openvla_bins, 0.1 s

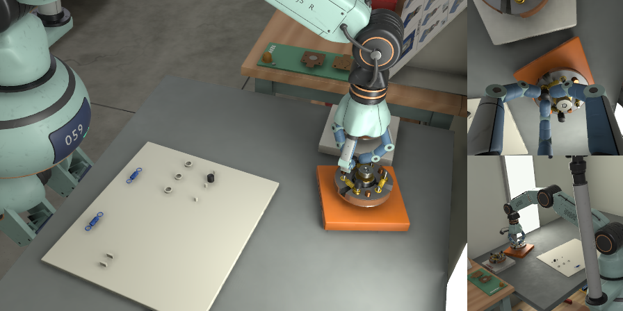R 220 11 950, 0 75 67, 48 58 -65, 17, tips 0 -16 133, 14 8 133, -14 8 132. Base. Camera 717, 0 -74 -67

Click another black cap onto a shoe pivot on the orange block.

128 128 128 128 128 128 14 128 130 128 126 127 128 130 127 128 128 128 128
